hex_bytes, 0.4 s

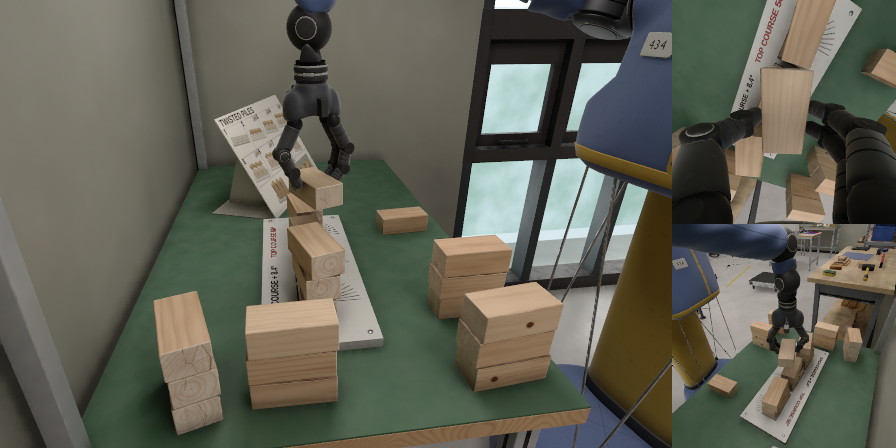R -42 271 792, 1 100 0, 86 -1 51, 55, tips 0 -39 177, 15 38 178, -15 39 178. Base. Camera 486, 0 43 90, 100 0 0

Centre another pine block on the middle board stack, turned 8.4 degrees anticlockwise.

7D773987B8148018D9BC2800800800800800800800800800800800800
